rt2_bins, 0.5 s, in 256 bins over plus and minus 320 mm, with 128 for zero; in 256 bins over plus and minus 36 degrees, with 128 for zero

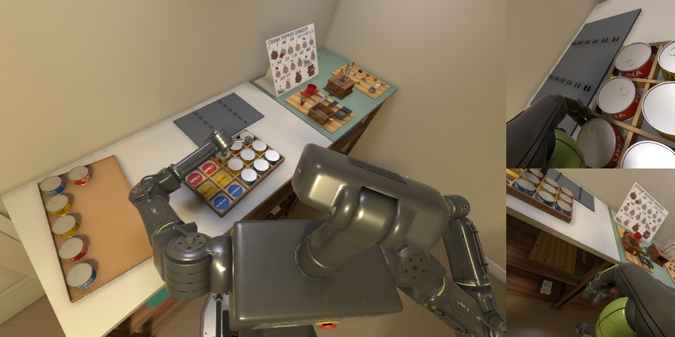R 277 -400 144, 7 5 -100, 92 38 8, 28, tips 15 25 124, 24 68 125, 6 69 125, -10 40 66, -22 39 59. L 582 159 45, 0 0 -100, -99 -13 0, 68, tips 15 -4 124, 24 -86 126, 6 -86 125, -10 -42 56, -22 -41 51. Base. Camera -90 165 851, 59 -14 -80, -7 -99 12

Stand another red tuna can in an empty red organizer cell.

0 128 128 128 128 128 128 179 128 128 128 128 128 128 128 128 128 128 128 128 128 128 128 128 128 133 128 128 128 31 128 128 128 128 128 128 128 127 128 128 129 130 128 129 130 128 128 128
